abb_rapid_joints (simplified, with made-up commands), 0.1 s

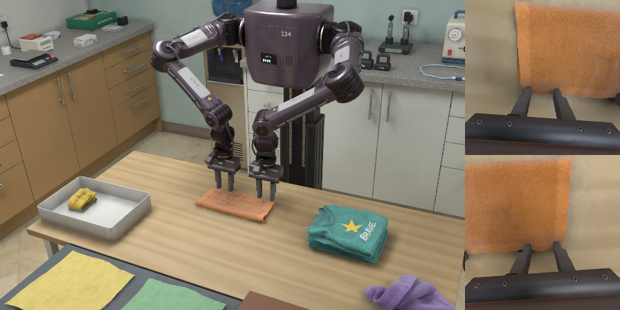R joints 87 23 -126 102 -53 -12 -14, 397 -98 18, 4 0 -100, 1 -100 0, 38. L joints 83 20 -120 99 -58 -14 -12, 397 65 20, 4 0 -100, 0 -100 0, 38. Torso joints 818. Base. Camera 1732 708 985, -76 -44 -47, -47 88 -5
T_ROB_R: MoveAbsJ [86.8,22.9,-126.0,101.5,-53.3,-12.2,-14.1], v10, fine, tool0;
T_ROB_R: g_MoveTo 38.2;
T_ROB_L: MoveAbsJ [82.9,19.7,-120.2,98.6,-57.8,-13.6,-12.4], v10, fine, tool0;
T_ROB_L: g_MoveTo 37.6;
Set_torso [818.3];
Set_base [0.0,0.0,0.0];

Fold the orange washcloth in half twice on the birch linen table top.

T_ROB_R: MoveAbsJ [86.5,22.7,-126.1,101.2,-53.2,-12.3,-14.3], v20, fine, tool0;
T_ROB_L: MoveAbsJ [82.8,19.7,-120.3,98.4,-57.6,-13.7,-12.6], v10, fine, tool0;
Set_base [-0.1,0.0,0.0];
